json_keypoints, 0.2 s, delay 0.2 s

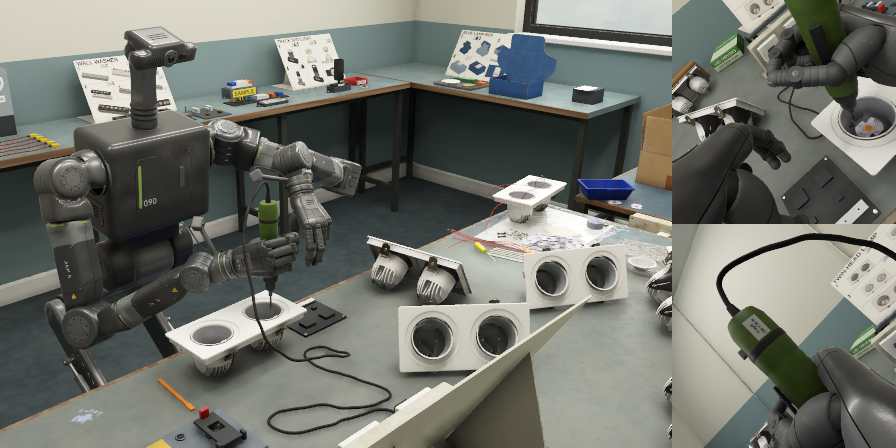R 513 46 1002, 28 95 14, 89 -31 33, 0, tips 19 36 120, 19 45 118, 6 45 80, -10 41 76, -22 38 73. L 456 121 920, -3 -9 -100, -97 26 0, 57, tips 15 -10 125, 23 -82 125, 6 -83 125, -10 -40 66, -21 -39 60. Base. Camera 1492 -877 1572, -63 68 -37, 73 69 1
{"right": {"points": [479.0, -67.6, 984.9, 504.0, 49.4, 998.6, 521.8, 43.2, 1005.2], "thumb": [18.6, 35.5, 119.9], "index": [19.0, 44.9, 117.9], "middle": [5.7, 45.3, 80.0], "ring": [-10.4, 40.9, 76.1], "little": [-22.1, 38.2, 72.7]}, "left": {"points": [459.3, 131.6, 1039.4, 418.9, 131.1, 920.0, 493.6, 111.2, 919.8], "thumb": [15.2, -10.2, 124.5], "index": [23.2, -82.4, 125.5], "middle": [6.2, -82.5, 125.1], "ring": [-9.9, -40.2, 66.0], "little": [-21.1, -38.7, 59.9]}, "base": [0.0, 0.0, 0.000]}

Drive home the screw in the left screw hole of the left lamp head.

{"right": {"points": [475.1, -67.9, 957.2, 500.1, 49.3, 969.3, 517.9, 43.1, 975.9], "thumb": [20.3, 61.3, 109.1], "index": [20.2, 36.1, 112.9], "middle": [6.0, 43.4, 73.2], "ring": [-10.0, 40.2, 65.0], "little": [-20.7, 38.9, 59.1]}, "left": {"points": [459.5, 131.7, 1039.3, 418.9, 131.2, 919.9, 493.9, 111.3, 919.7], "thumb": [15.1, -10.3, 124.5], "index": [23.2, -82.5, 125.5], "middle": [6.1, -82.3, 125.1], "ring": [-10.0, -40.3, 66.0], "little": [-20.7, -38.6, 60.3]}, "base": [0.0, 0.1, 0.000]}
